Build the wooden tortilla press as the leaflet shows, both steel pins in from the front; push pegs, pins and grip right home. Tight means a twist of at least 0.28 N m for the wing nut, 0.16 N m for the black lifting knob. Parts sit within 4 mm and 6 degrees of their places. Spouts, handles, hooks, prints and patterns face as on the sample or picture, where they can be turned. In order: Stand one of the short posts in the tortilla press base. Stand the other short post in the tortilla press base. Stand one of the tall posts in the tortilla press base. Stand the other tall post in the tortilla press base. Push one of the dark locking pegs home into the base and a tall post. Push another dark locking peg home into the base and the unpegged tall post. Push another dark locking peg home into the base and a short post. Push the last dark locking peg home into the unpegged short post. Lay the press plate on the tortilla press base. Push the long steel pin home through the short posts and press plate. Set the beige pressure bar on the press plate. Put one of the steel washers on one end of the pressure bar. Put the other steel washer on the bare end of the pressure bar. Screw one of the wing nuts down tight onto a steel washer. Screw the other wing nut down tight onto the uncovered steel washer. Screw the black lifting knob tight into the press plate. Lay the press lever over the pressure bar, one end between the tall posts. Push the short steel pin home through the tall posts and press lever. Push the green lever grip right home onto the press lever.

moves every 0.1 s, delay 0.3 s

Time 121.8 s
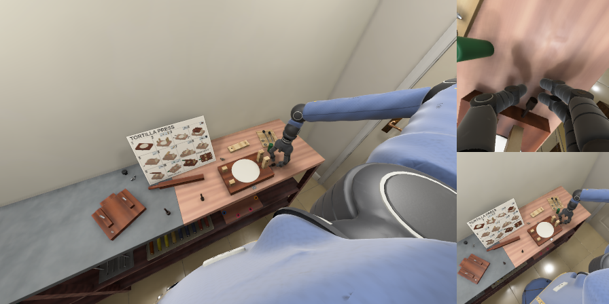C549 R575695401492600497568503427022t500477676i515522678m485521678e654554344 E470549

R501499500501507498500
R500499499
hold
hold
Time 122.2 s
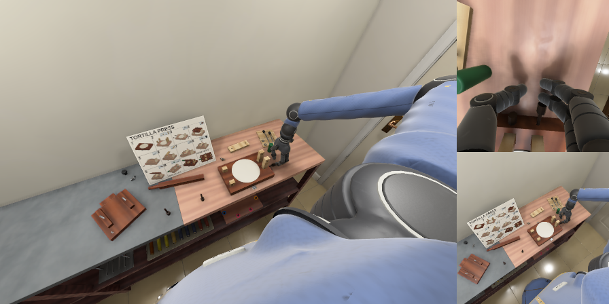C549 R576695404499600500543500410022t500477676i515522678m485521678e652554347 E470549

R497497496
R495496494
R493497494
R491498495e495497507
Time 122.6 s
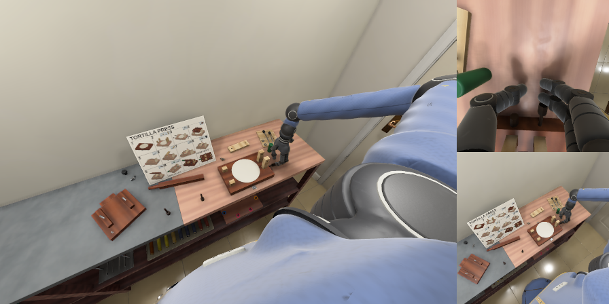C549 R576695404500600500541500409022t500477676i515522678m485521678e651554348 E470549

R489499495
R486498495
R483498492
R480497491m500498499
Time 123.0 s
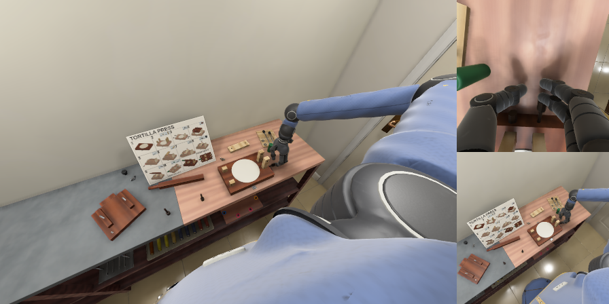C549 R574695402500600500541500409022t500477676i515522678m485521678e650554349 E470549

R479497490m500498499
R480497490
R483497491
R485497493
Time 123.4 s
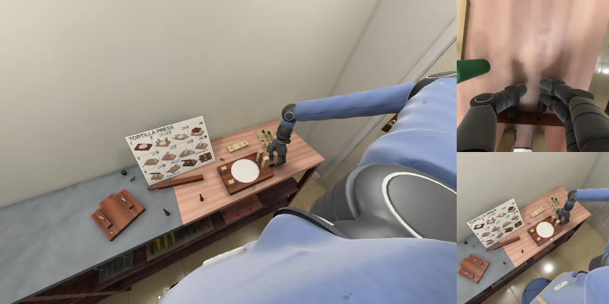C549 R570696401501600501542500409022t500477676i515522678m485522678e648553350 E470549

R487497493
R487498493
hold
R489497495499502501500m500502501
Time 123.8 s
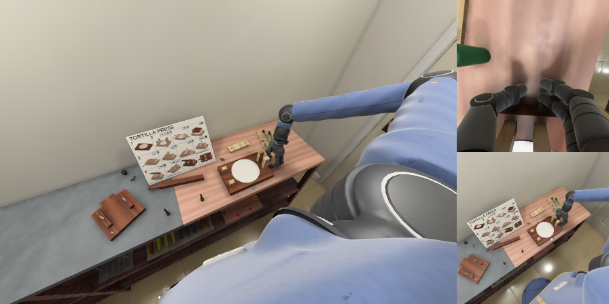C549 R567695399501600501543500410021t500477676i515522678m485521678e647554352 E470549

hold
Rm500503501
R491497495m500503501
R497497497500501501500
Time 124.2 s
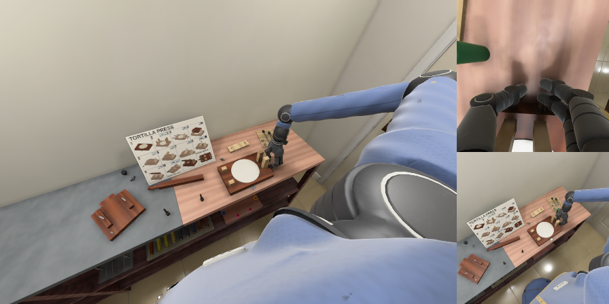C549 R566695399501600500543500409021t500477676i515522678m485520677e645554353 E470549

R503495499500500500500m500504501
R506487496
R507479492m500503501
R507480491
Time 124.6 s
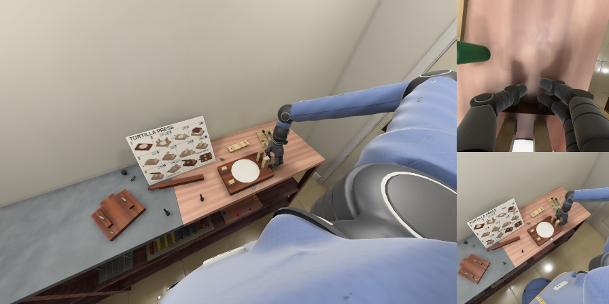C549 R566695399501600500543500410021t500477676i515522678m485520678e646554353 E470549

R505485494m500499500
R502491497m500498499
hold
hold
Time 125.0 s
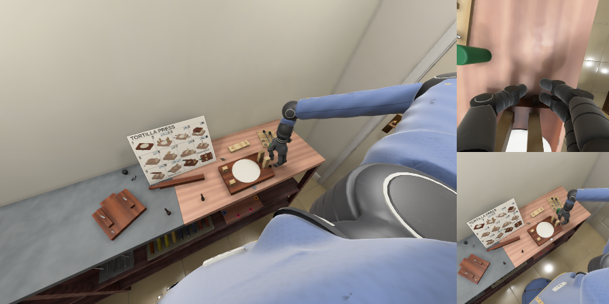C549 R570688397501600500543500410023t500477676i515522678m485524679e652553348 E470549

hold
R500486498500501500500t500503500i500496500m500496500
R500472498500502500500t500506498i500494498m500495498
R499459498499503499500t500502500i500497500m500497500
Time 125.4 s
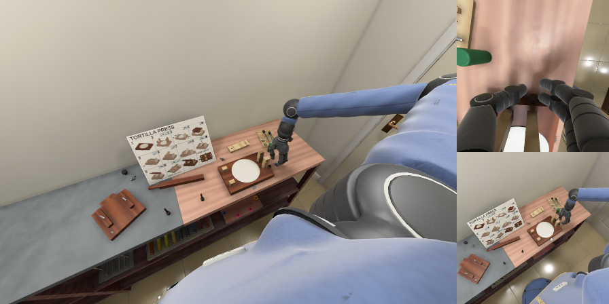C549 R570687397501600500543500410022t500477676i515522678m485522678e652553347 E470549

R496451497498505498500t500507498i500494498m500495499
R485450494496510498500t500514494i500488495m500489496
R473457489495516496500t500501500i500498500m500499500e484489521
R461471484493522494500t500493503i500505502m500504502e470486536
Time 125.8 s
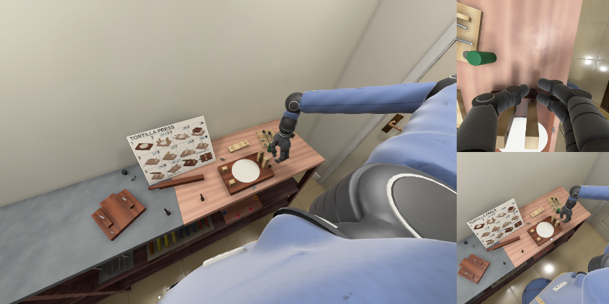C549 R570676396501600499540499408014t500481675i515518677m485518677e655552344 E470549

R453485480492525493500e460484544
R449494478492526492500e453480547
R449497478493526491500e448479546
R450498477493526491500e445483542
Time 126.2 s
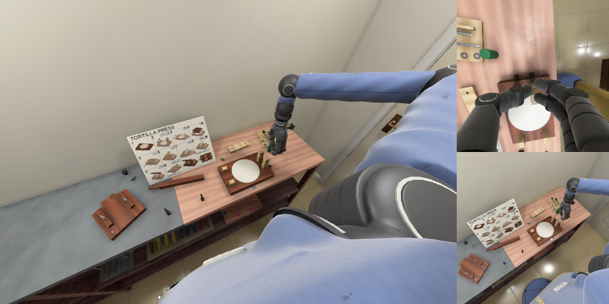C549 R562659394503600494522493403002t500488673i515512676m485513676e648548352 E470549

R449499476493526490500
R449499477494525490500
R449500478495525489500e441492532
R451500478495524488500e439487529
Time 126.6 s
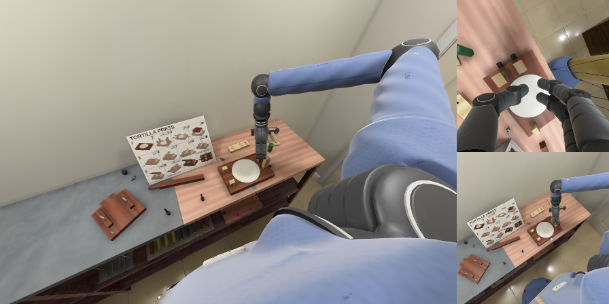C549 R538657382511597478476482405014t500481676i515518678m485518678e626538372 E470549

R452499478496523488500e442489524
R453501479496522488500e443490520
R455502480497521488500e444498516
R453506480497522487500e447509515
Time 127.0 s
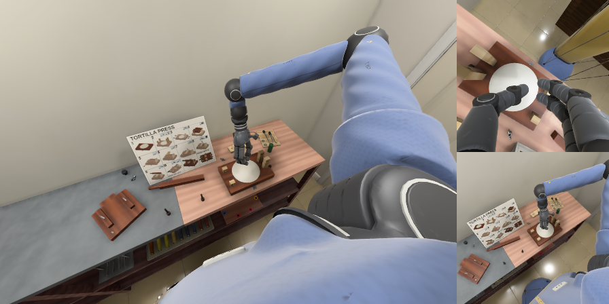C549 R516658373517592466440482422015t500481676i515518678m485518678e599535387 E470549

R453511478497522486500e442508513
R453517479497521485500e439509511
R454522479498520484500e440523508
R455526480499519485500e446531505
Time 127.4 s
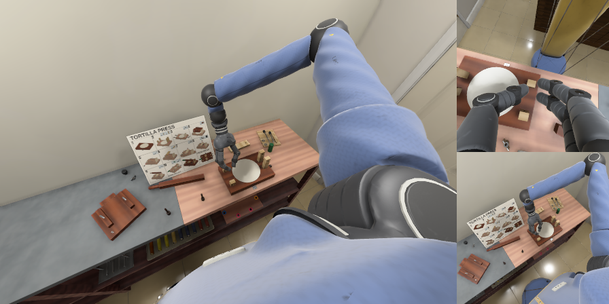C549 R496659364521586454415493448015t500481676i515518678m485518678e573533396 E470549

R458528481499518485500e450534503
R461527482499517486500
R465525483499515487500e457530498
R473521485500511489500e459517496
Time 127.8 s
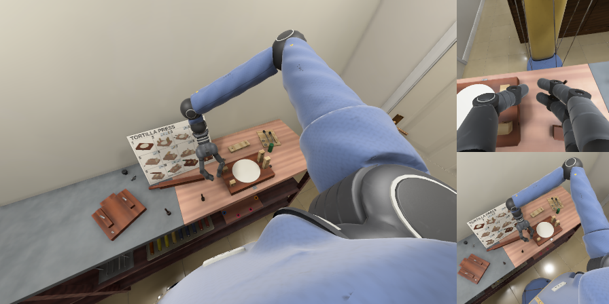C549 R476668355526579444404515476015t500481676i515518678m485518678e547541400 E470549

R483517486500507493500e472510496
R491510490500504497500e487508498
R498503496e498505499
hold
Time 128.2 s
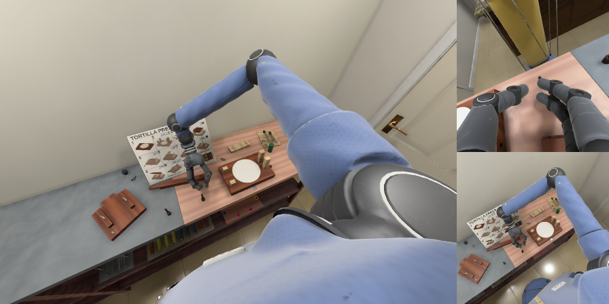C549 R460680348529571436406535496015t500481676i515518678m485518678e526553399 E470549

hold
hold
hold
R502504493
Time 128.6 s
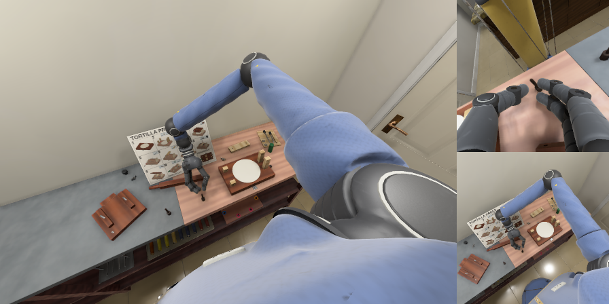C549 R458683346529570435407538499015t500481676i515518678m485518678e523555398 E470549

R505509488
R506511487500501500500
R505509489
R503505493
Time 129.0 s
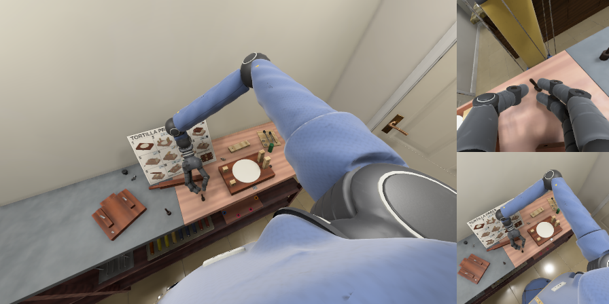C549 R459684345529571435407537500015t500481676i515518678m485518678e524556398 E470549

hold
hold
Rt500505500i500496500m500495500
hold
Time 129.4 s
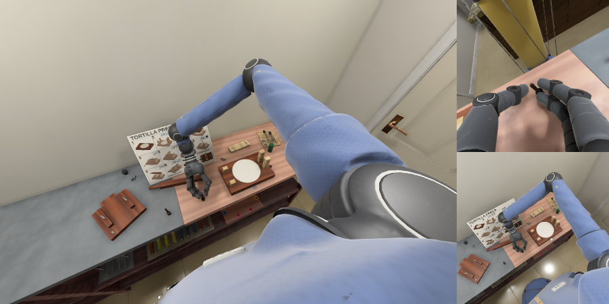C549 R461688341528570435407537500015t500481676i515518678m485518678e525560398 E470549

Rt500505500i500496500m500495500
Rt500505500i500496500m500495500
Rt500505500i500496500m500495500
Rt500505500i500496500m500495500
Rt500501500i500499500m500499500
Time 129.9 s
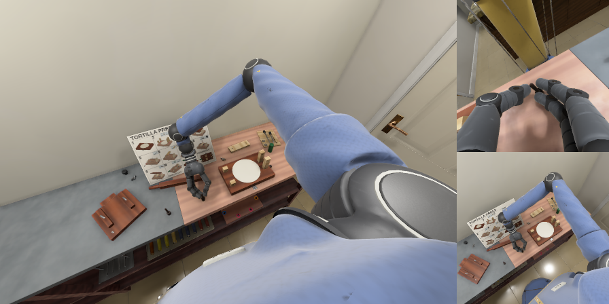C549 R461688341528570435407537500006t500485676i515514678m485513678e526560399 E470549

Rt500503499i500497499m500498499
Rt500505497i500495498m500497498
Rt500507496i500494497m500496497
Rt500506497m500497498
